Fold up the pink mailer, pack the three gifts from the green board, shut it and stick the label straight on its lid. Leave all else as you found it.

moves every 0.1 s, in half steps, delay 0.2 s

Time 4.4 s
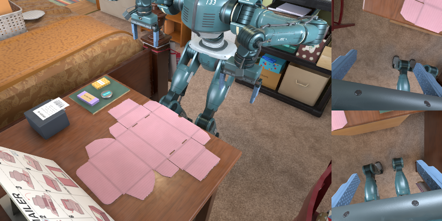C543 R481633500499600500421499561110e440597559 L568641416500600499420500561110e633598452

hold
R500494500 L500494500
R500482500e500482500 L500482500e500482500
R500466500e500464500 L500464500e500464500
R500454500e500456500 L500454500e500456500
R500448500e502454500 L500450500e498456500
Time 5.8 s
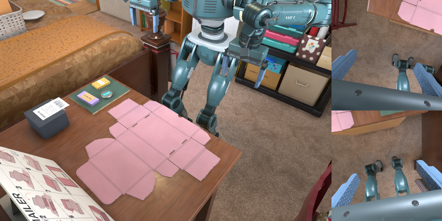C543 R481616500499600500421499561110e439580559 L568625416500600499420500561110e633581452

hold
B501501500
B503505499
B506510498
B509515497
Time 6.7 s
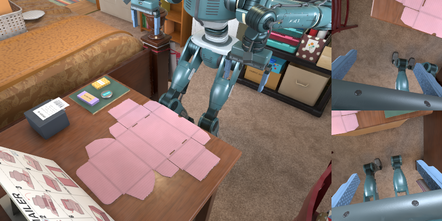C543 R483616494499600500421500561110e442580553 L569624409500600499421500561110e634581444

B520532493
B521534493
B522536493
B522536493
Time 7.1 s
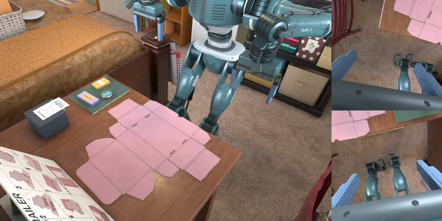C543 R487616482499600500422500563110e447580541 L571624397500600499422500563110e638581429

B522535493
B521535493
B520533493
B519531494
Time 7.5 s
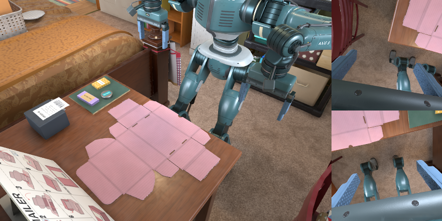C543 R492616464499600500424499565110e453580526 L574624377500600499424500564110e641581409

B518528494
B515525495
B513521496
B510517497
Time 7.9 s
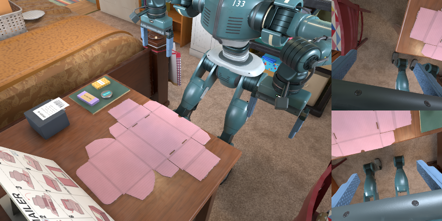C543 R496616450499600500425499566110e458580513 L576624361500600500425500566110e644581392

B507512497
B504507498
hold
hold
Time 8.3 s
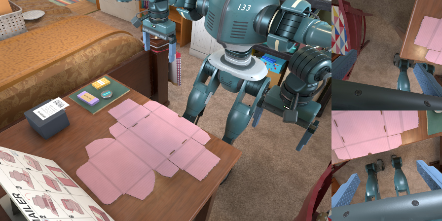C543 R498616443499600500426499567110e461580505 L578625352500600500426500567110e645581383

hold
R502500500
R506502498500502496500
R514502497499506490500
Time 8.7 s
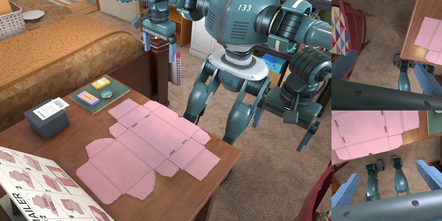C543 R498616442499600500426499567110e461580505 L577624352500600499426500567110e645581382

R524504496497510486500e498500506
R536504497497512480500e500496504
R546502495500518474500e498502504
R555498494500522466500e498506504
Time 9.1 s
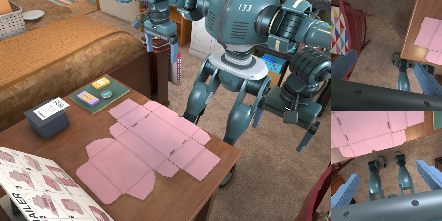C543 R501616442506600499429505570110e461580505 L577624352500600499426500567110e645581382

R563494490501528460500e495506510
R569488491503534454500e498506506
R575478489508538448500e498506506
R577468485514542443500e495508510
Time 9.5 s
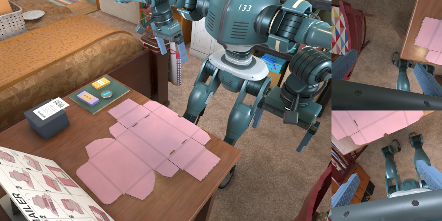C543 R513616440530595495445521581110e461581506 L577625352500600499426500567110e645581382

R576454479518548439500e495508510
R570442473525552434500e495510510
R560432468531556428500e495510512
R545424459540558423500e495508514
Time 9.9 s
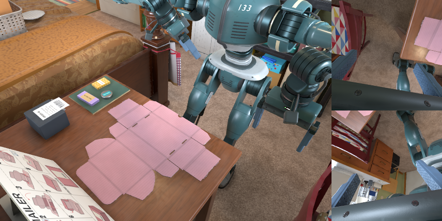C543 R530609437564576488485528595110e460582508 L577624352500600499426500567110e645581382

R526416450548560419500e495512512
R504416440554560416500e495514512
R481424432560560412500e495512514
R455436425567562409500e495512516
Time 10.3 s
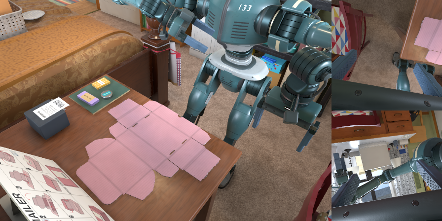C543 R541593428588537470535491593110e459584511 L577624352500600499426500567110e645581382

R433452421571562405500e495514516
R415478424571560405500e495514516
R397504426573560403500e495514516
R386532438573558401500
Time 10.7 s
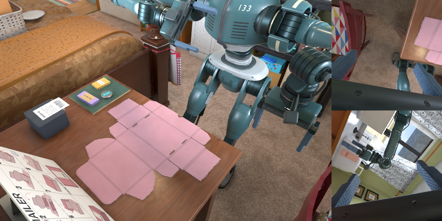C543 R532578412578499438540424551110e458586514 L577624352500600499426500567110e645581382

R383560452573558401500
R386586470571560405500e497510514
R394608490571562409500
R407624513570562413500
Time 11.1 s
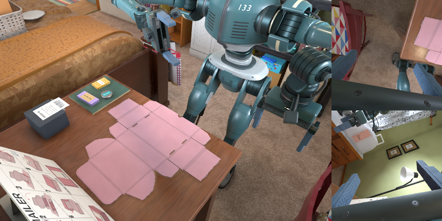C543 R508584398540499408477403492110e457588517 L577624352500600499426500567110e645581382

R419632534568562417500
R438632554564562424500e499506510
R455628571563562432500
R472618584562560440500
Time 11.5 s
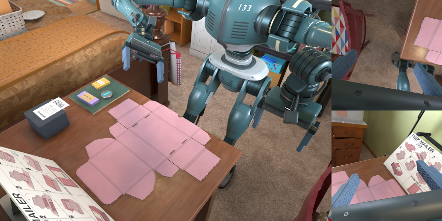C543 R487610399505535406415453478110e456592521 L577624352500600499426500567110e645581382

R485608591560556448500
R495592596557552454500
R505576597553548462500
R511560595550544470500e500496506 Le500500500
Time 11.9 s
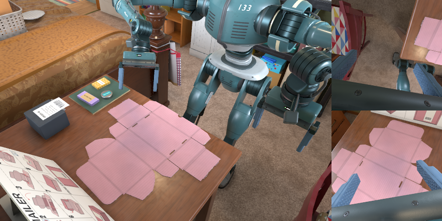C543 R480637417494574433401503511110e456593524 L577624352500600499426500567110e645581382

R514546587546538475500
R515534577540532479500
R515524567535526482500
R514516557529520488500
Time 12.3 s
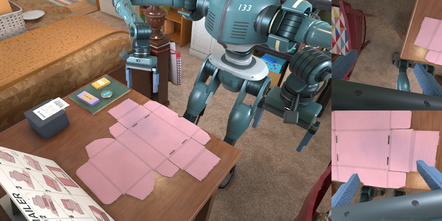C543 R482651438500595467414516548110e456594526 L578624352500600499426500567110e645581382

R511512543523514492500
R508508531517510493500
R503504516510506497500
hold
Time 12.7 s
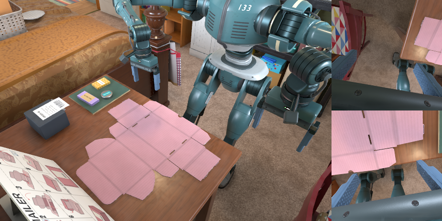C543 R485656450507599489425512564110e456594527 L578624352500600499426500567110e645581382

hold
hold
hold
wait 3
R502500498500500500460 L478520530502500502460
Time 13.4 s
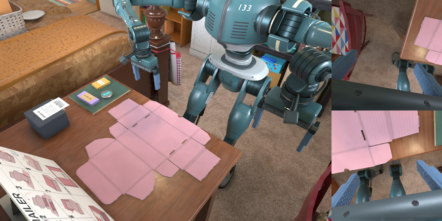C543 R485656453508599493426510567110e456594527 L577624352500600499426500567110e645581382

R502500498500500500460 L453542563504500502460
R500500500500500500460 L438556584504500502460
R498500502500500500460 L429562591504500504460
R500500500500500500460 L429564595504502506460e457504487
